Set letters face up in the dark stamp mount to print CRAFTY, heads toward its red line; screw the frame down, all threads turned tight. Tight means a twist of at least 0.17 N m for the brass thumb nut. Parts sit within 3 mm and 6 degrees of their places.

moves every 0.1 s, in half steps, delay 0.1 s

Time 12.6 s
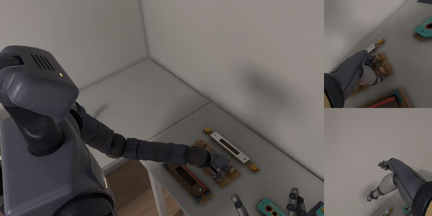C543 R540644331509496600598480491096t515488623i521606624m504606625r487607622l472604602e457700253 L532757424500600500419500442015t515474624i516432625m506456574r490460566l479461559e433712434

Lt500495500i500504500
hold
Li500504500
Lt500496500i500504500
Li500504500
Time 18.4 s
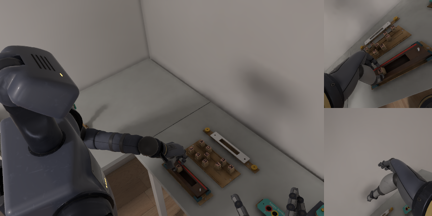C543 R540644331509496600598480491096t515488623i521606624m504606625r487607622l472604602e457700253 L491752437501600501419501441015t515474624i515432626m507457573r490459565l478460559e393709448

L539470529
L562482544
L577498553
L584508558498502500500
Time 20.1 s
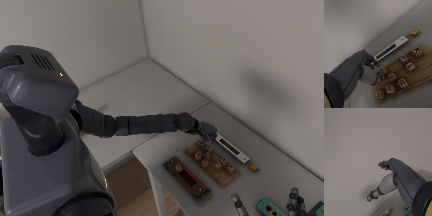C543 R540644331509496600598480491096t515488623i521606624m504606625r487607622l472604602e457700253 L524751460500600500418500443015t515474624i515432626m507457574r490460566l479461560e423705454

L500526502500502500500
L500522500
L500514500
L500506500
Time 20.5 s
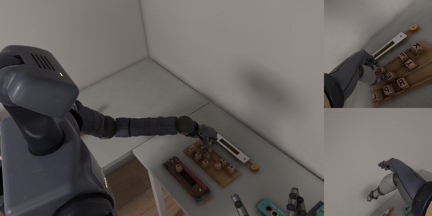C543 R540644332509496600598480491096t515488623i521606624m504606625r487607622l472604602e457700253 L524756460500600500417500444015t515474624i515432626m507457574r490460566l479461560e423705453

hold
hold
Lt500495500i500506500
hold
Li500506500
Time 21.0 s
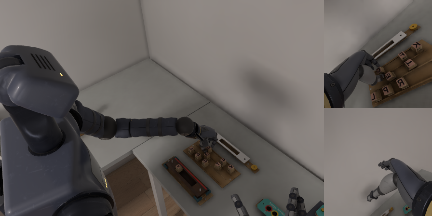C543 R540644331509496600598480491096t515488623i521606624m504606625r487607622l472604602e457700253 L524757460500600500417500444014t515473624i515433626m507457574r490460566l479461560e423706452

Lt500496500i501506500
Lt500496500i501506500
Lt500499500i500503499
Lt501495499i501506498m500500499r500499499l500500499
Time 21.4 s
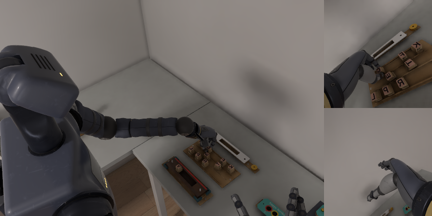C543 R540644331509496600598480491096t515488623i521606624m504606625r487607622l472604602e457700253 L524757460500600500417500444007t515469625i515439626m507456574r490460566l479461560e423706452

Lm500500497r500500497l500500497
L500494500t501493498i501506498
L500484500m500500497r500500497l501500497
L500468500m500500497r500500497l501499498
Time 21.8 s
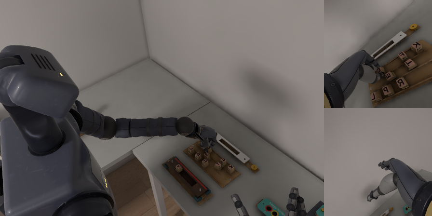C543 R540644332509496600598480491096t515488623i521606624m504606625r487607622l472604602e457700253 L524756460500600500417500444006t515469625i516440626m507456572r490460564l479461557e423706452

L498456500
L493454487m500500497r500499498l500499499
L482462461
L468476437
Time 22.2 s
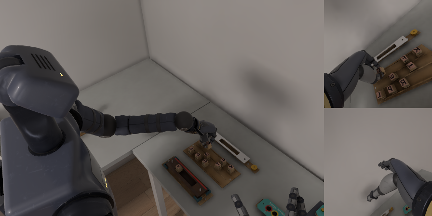C543 R540644332509496600598480491096t515488623i521606624m504606625r487607622l472604602e457700253 L524748459500600500417500444006t515469624i516440625m507456569r490460561l479460555e423705454

L461490422500498500500
L459498415e474520475
L458502415e476520472
L458504417500498500500e477520468
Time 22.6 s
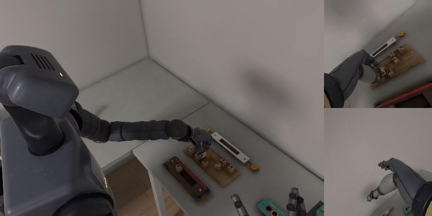C543 R539644331509496600598480491096t515488623i521606624m504606625r487607622l472604602e457700253 L516745444501600501418501443006t515469624i516440625m507456567r490459560l479460555e417708450

L460504416
L463502422
L468500433
L476500452
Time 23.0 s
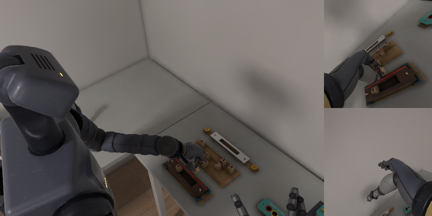C543 R540644332509496600598480491096t515488623i521606624m504606625r487607622l472604602e457700253 L507746426501600501418501442006t515469624i516440625m507456567r490459560l479460555e413712443

L485502468
L490502484498498502500
L497502495
L500502500500500500500
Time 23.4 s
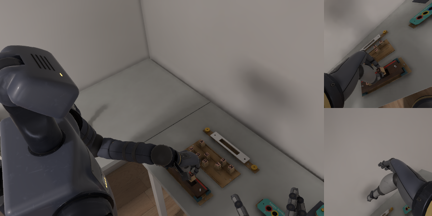C543 R540644331509496600598480491096t515488623i521606624m504606625r487607622l472604602e457700253 L503746419501600501418501442006t515469624i516440625m507456567r490459560l479460555e411714438

hold
hold
hold
L502504502500502502500
L502510502501504504500
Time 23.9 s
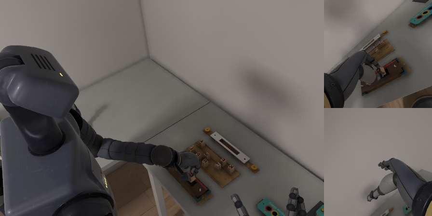C543 R540644331509496600598480491096t515488623i521606624m504606625r487607622l472604602e457700253 L503746419500600500419500442006t515469624i516440625m507456567r490459560l479460555e411714438

L502520500
L500526500
L500524500
L500518500
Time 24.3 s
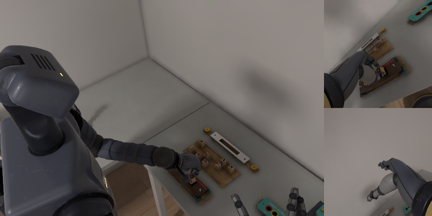C543 R540644331509496600598480491096t515488623i521606624m504606625r487607622l472604602e457700253 L504750419498600501418499443006t515469624i516440625m507456567r490459560l479460555e411714438

L500516498
L502514498
L504510497
L503504495
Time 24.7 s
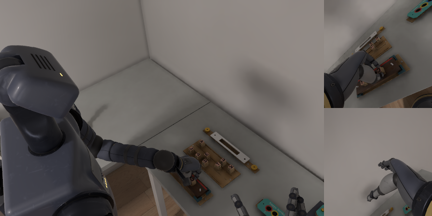C543 R540644331509496600598480491096t515488623i521606624m504606625r487607622l472604602e457700253 L504753419498600501418499443006t515469624i516440625m507456567r490459560l479460555e410715437

L501502496
hold
L500502500
hold
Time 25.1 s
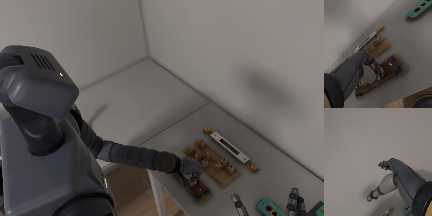C543 R540644331509496600598480491096t515488623i521606624m504606625r487607622l472604602e457700253 L504754418499600501418499443006t515469624i516440625m507456567r490459560l479460555e410715437

hold
hold
Lt500497499i500503499
Lt501500500i500501500
Lt500501500i500498500
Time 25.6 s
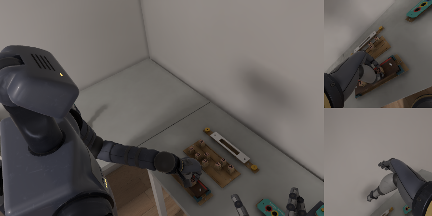C543 R540644331509496600598480491096t515488623i521606624m504606625r487607622l472604602e457700253 L504755418499600501418499443006t515469624i516440625m507456567r490459560l479460555e411715437

Lt500503500i500497500
Lt500504500i500496500
Lt500505500i500494500m500500502r500500501l500500501
Lt500503500m500501503r500500502l500500502
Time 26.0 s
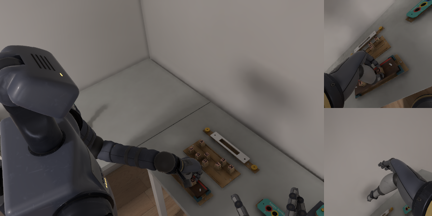C543 R540644331509496600598480491096t515488623i521606624m504606625r487607622l472604602e457700253 L504755418499600501418499443010t515472624i516437626m507456567r490459560l479460555e411715437

Lt500501500m500501504r500501504
Lm500501503r500501504l500500502
Lr500500502l500500502
L500496500m499500502r500500502
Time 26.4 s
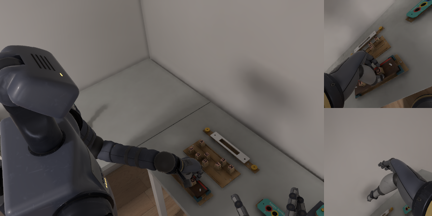C543 R540644331509496600598480491096t515488623i521606624m504606625r487607622l472604602e457700253 L504754418499600501418499443015t515475625i516432626m507457571r490460564l478460557e411715437

L500494500e504498507
L500484500m500499502r500500501l500501501
L500470500
L509466514m500499501l501501501
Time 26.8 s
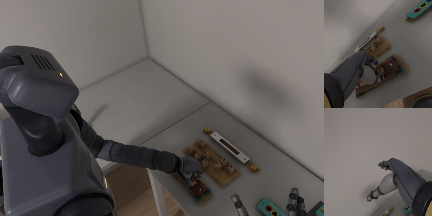C543 R540644331509496600598480491096t515488623i521606624m504606625r487607622l472604602e457700253 L504753418498600501418499443015t515475625i516432626m506457573r490460566l478460559e411715438

L523472540
L536486564
L543502579500498498500
L543510579
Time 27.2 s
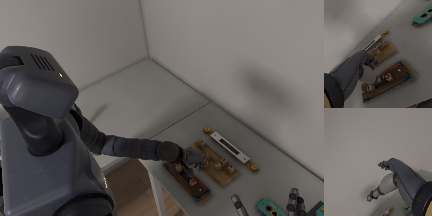C543 R539644331509496600598480491096t515488623i521606624m504606625r487607622l472604602e457700253 L509747425499600501418499443015t515475625i516432626m506456574r490460566l479461560e415713441

L537510568498498498500
L527508551e515486523
L517506533
L510504516
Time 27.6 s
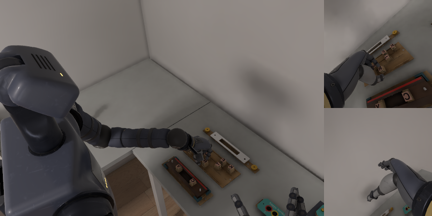C543 R540644332509496600598480491096t515488623i521606624m504606625r487607622l472604602e457700253 L517749440499600500418499442015t515475625i516432626m506456574r490460566l479461560e419710447

L504502507
hold
hold
L500500498
hold
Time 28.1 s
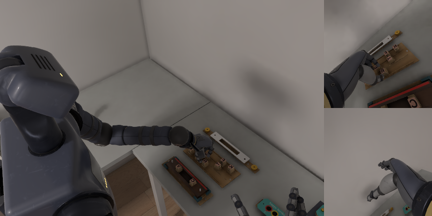C543 R540644331509496600598480491096t515488623i521606624m504606625r487607622l472604602e457700253 L518750442500600500418499442015t515475625i516432626m506456574r490460566l479461560e419709448

hold
L502510502
L502520502502500498500
L502526502
L500526500
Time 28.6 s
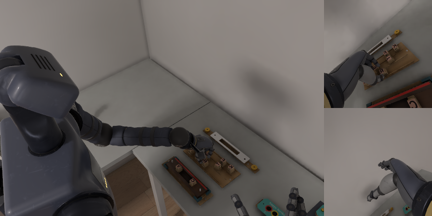C543 R540644331509496600598480491096t515488623i521606624m504606625r487607622l472604602e457700253 L518751442500600500418500442015t515475625i516432626m506456574r490460566l479461560e419710447

L500522500
L500514500
hold
hold
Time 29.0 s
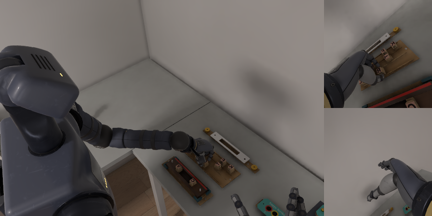C543 R540644331509496600598480491096t515488623i521606624m504606625r487607622l472604602e457700253 L519757442501600500418501442015t515475625i516432626m506456574r490460566l479461560e419710446

hold
Lt500495500i500505500
hold
Lt500495500i500506500
Lt500495500i500506500
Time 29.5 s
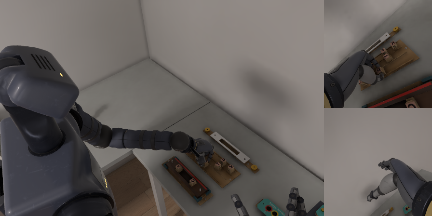C543 R540644331509496600598480491096t515488623i521606624m504606625r487607622l472604602e457700253 L519757442501600500418501442010t515471625i516435626m506456574r490460566l479461560e419710446

Lt500495500i500506500
Lt500499499i500502499
Lt500495498i501506498m500500499r500500499l500500499
Lm500500497r500500497l500500497
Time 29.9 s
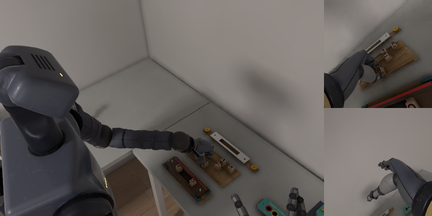C543 R540644331509496600598480491096t515488623i521606624m504606625r487607622l472604602e457700253 L519757442501600500418501442006t515469625i515439626m506456574r490460566l479461560e419710446

L500494500t500494499
L500484500m500500497r500500497l500500497
L500468500m500500497r500500497l500499498
L500456500m500500497r500499498
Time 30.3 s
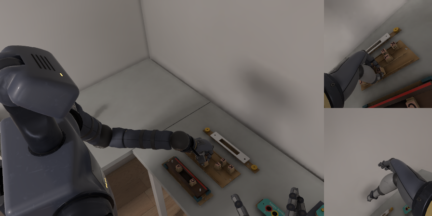C543 R540644331509496600598480491096t515488623i521606624m504606625r487607622l472604602e457700253 L519755442501600500418501442006t515468624i516439626m506456571r490460563l479461556e419710446

L489454488
L473462467
L454476446m500500498r500499499l500500499e474508493
L443492434e464512485
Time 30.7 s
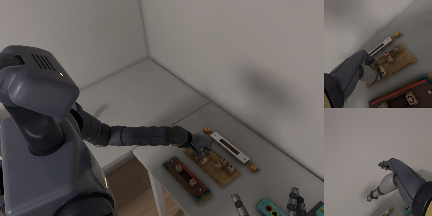C543 R540644332509496600598480491096t515488623i521606624m504606625r487607622l472604602e457700253 L516746439501600500418501442006t515468625i516439626m506456569r490459561l478460555e418710447

L441500435e463512479
L449502441
L462502457
L476502472
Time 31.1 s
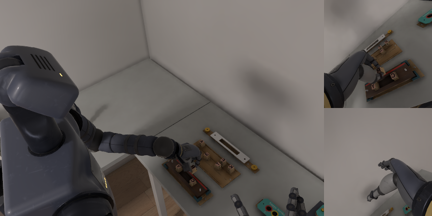C543 R539644331509496600598480491096t515488623i521606624m504606625r487607622l472604602e457700253 L504745426501600500418501442006t515468625i516439626m506456567r490459560l478460554e410712443

L489502486
L497504495
hold
hold
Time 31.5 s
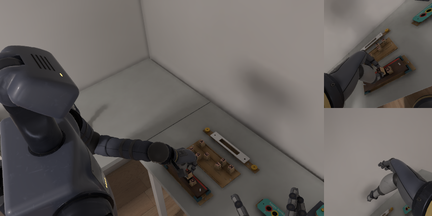C543 R540644331509496600598480491096t515488623i521606624m504606625r487607622l472604602e457700253 L501746422501600500418501442006t515468625i516439626m506456567r490459560l478460554e408713441

hold
L500506500500498502500
L500514500500496502500
L500522500
L500526500
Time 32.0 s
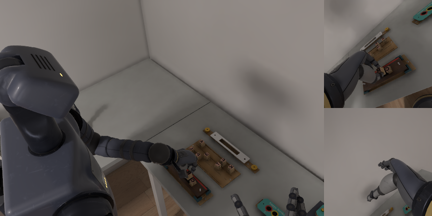C543 R540644331509496600598480491096t515488623i521606624m504606625r487607622l472604602e457700253 L501747422500600500419500441006t515468625i516439626m506456567r490459560l478460554e408714440

L500522500
L500518500t501494498
L500516498
L502514498
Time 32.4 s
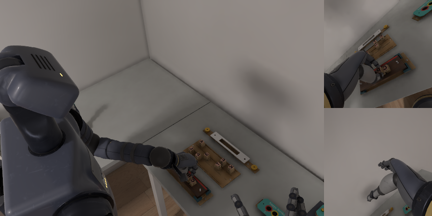C543 R540644331509496600598480491096t515488623i521606624m504606625r487607622l472604602e457700253 L501752422500600501420500441006t515468624i516439626m506456567r490459560l478460554e407714440

L502510498
L503506495
hold
L502502498
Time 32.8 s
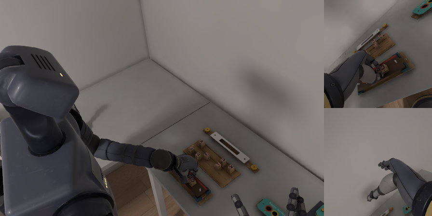C543 R540644331509496600598480491096t515488623i521606624m504606625r487607622l472604602e457700253 L501755421500600501420500441005t515468624i516439626m506456567r490459560l478460554e407714439

hold
hold
Lt501496499i500504499
Lt500499500i500501500
Lt500501500i500499500
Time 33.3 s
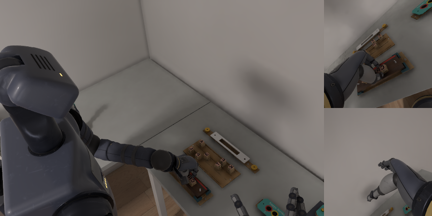C543 R539644332509496600598480491096t515488623i521606624m504606625r487607622l472604602e457700253 L501755421500600501419500441006t515468624i516439626m506456567r490459560l478460554e407714438

L500500500t500502500i500498500
Lt500503500i500497500
Lt500504500i500495500
Li499494500m500500502r500500502l500500502
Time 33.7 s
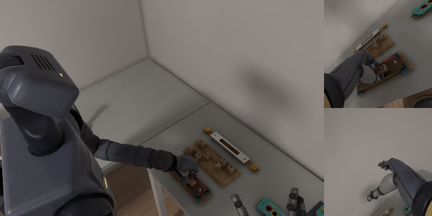C543 R540644331509496600598480491096t515488623i521606624m504606625r487607622l472604602e457700253 L501755421500600500419500441009t515470624i516437626m506456567r490459560l478460554e407714438

Ll500501504
Li499498500m500500502r499500503
Lt500501500m500500502l501501503
Lm500500502r500500502
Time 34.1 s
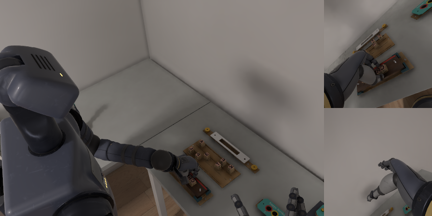C543 R540644331509496600598480491096t515488623i521606624m504606625r487607622l472604602e457700253 L501755421500600500419500441014t515473624i515431626m506456569r490459562l478461558e407714438

L500496500m500500502r500500502
L500490500m500500502
L500476500m500500502r500501501
L501466506m500500502r500501501
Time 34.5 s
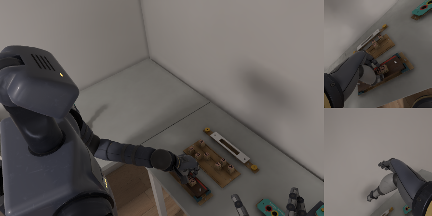C543 R540644331509496600598480491096t515488623i521606624m504606625r487607622l472604602e457700253 L501753421500600500419500441015t515474624i515431626m507456571r490459565l479461559e407714439

L511466530m500500502e513490524
L519474559m500500502e515482540
L526490582
L528502594
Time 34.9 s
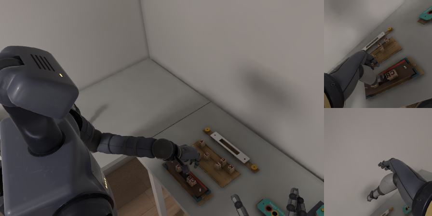C543 R540644331509496600598480491096t515488623i521606624m504606625r487607622l472604602e457700253 L504747429500600501419500441015t515474624i515431626m507457574r490460566l479461559e409712443

L530506596
L530508596
L530508594
L528508592500502500500
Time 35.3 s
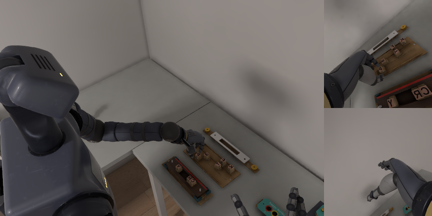C543 R539644332509496600598480491096t515488623i521606624m504606625r487607622l472604602e457700253 L510748448500600500419500441015t515474624i515431626m507457574r490460566l479461559e412708452

L526506582
L520504567
L514504546
L508502527
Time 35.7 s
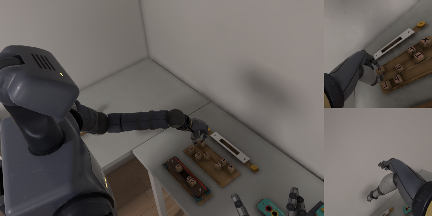C543 R540644332509497600598480491096t515488623i521606624m504606625r487607622l472604602e457700253 L516750467499600500419499442015t515474624i515431626m507457574r490460566l479461559e415704457

L505502513
L501502504
hold
hold
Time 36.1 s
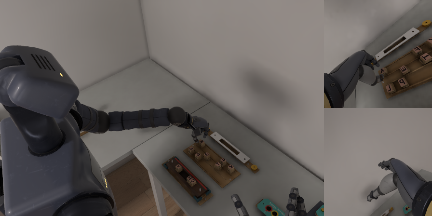C543 R540644331509496600598480491096t515488623i521606624m504606625r487607622l472604602e457700253 L517750469499600500419500442015t515474624i515431626m507457574r490460566l479461559e416703458

hold
L502510502
L504518501498498498500
L504524501
L502524502
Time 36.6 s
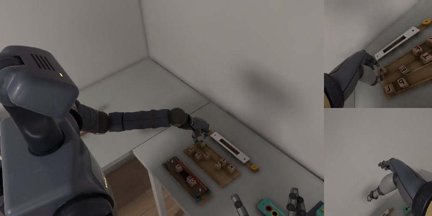C543 R539644331509496600598480491096t515488623i521606624m504606625r487607622l472604602e457700253 L517752469499600500419500441015t515474624i515431626m507457574r490460566l479461559e416703458

L500520500
L500512498
hold
L500500500
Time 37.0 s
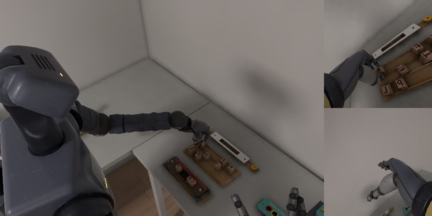C543 R540644332509496600598480491096t515488623i521606624m504606625r487607622l472604602e457700253 L517757469500600499419500441015t515474624i515431626m507457574r490460566l479461559e416704456

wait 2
L500500500t501495500i501507500
hold
Li500507499
Lt500496500i501507499
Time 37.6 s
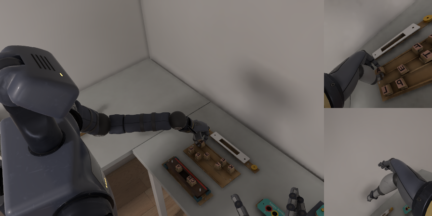C543 R540644331509496600598480491096t515488623i521606624m504606625r487607622l472604602e457700253 L517757469500600499419500441008t515470624i516437626m507456574r490460566l479461559e416704456

hold
Lt500498499i500503499
Lt500496498i500504498m500500497r500500498l500499498
Lr500500497
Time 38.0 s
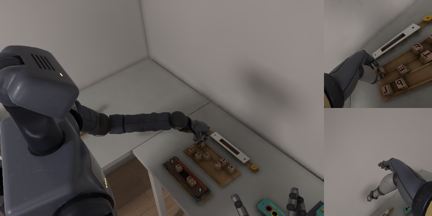C543 R540644332509496600598480491096t515488623i521606624m504606625r487607622l472604602e457700253 L517757469500600499419500441007t515470624i516439625m507456574r490460566l479461559e416704456

L500494500t500494499i501506499m500500497l500500497
L500482500m500500497r500500497l500500498e500492510
L500468500
L498456500m500500497r500499498l500499498
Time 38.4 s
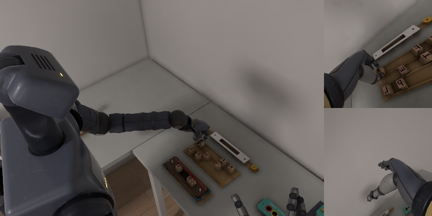C543 R540644331509496600598480491096t515488623i521606624m504606625r487607622l472604602e457700253 L518754469500600499419500441006t515469624i516440626m507456570r490460562l478461556e416704457

L493454487
L482462461
L472476434
L465490420
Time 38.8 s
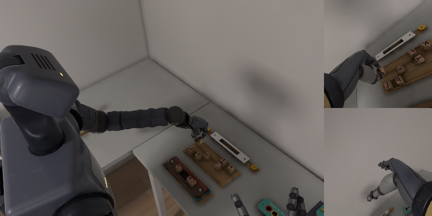C543 R540644332509496600598480491096t515488623i521606624m504606625r487607622l472604602e457700253 L515746464500600499419500441006t515469624i516440626m507456568r490459561l478460554e415703459

L461498412
L461502410500502502500
L461502412e480518474
L461502412e482518471
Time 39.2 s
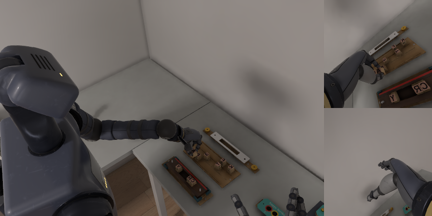C543 R540644331509496600598480491096t515488623i521606624m504606625r487607622l472604602e457700253 L507745445500600500419500441006t515469624i516440626m507456568r490459561l478460554e409707453

L465500422e483518469
L471502432e488516470
L477502448
L485500466
